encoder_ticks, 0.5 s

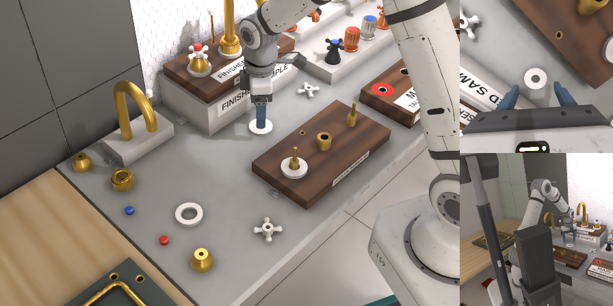R joints 68 30 108 0 42 -50, 251 -471 56, 0 1 -100, 31 95 1, 72. Torso joints 433. Base. Camera 620 414 894, -22 -67 -71, -94 34 -3
2821,2393,3274,2049,2530,1478,72,433,0,0,2048

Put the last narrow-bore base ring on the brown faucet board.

2823,2411,3279,2049,2508,1476,72,433,0,0,2048
